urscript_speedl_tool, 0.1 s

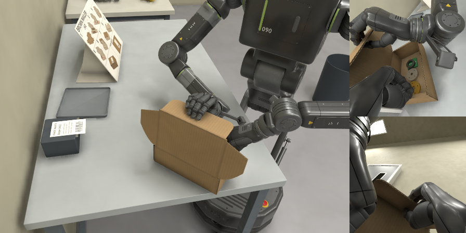R 89 528 607, -54 1 -84, 0 -100 -1, 0, tips 16 45 120, 20 57 123, 4 57 126, -12 57 121, -27 68 109. L 216 659 600, -1 100 -1, 97 1 -22, 0, tips 15 -47 122, 22 -52 126, 5 -48 124, -12 -51 121, -27 -53 109. Base. Camera 1551, 3 65 76, 100 -4 0

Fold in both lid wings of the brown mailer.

speedl(in_tool([0.001, -0.057, 0.048, -0.31, 0.01, -0.04]), a=5) # right
rq_move(254) # right
set_thumb([0.000, 0.000, 0.000]) # right
set_index([0.000, 0.000, 0.000]) # right
set_middle([-0.001, -0.010, -0.006]) # right
set_ring([0.000, 0.000, 0.000]) # right
set_little([0.000, 0.000, 0.000]) # right
speedl(in_tool([0.000, 0.000, 0.000, 0.00, 0.00, 0.00]), a=5) # left
rq_move(255) # left
set_thumb([0.000, 0.000, 0.000]) # left
set_index([0.000, 0.000, 0.000]) # left
set_middle([0.000, 0.000, 0.000]) # left
set_ring([0.000, 0.000, 0.000]) # left
set_little([0.000, 0.000, 0.000]) # left
set_base([0.000, 0.000, 0.00])
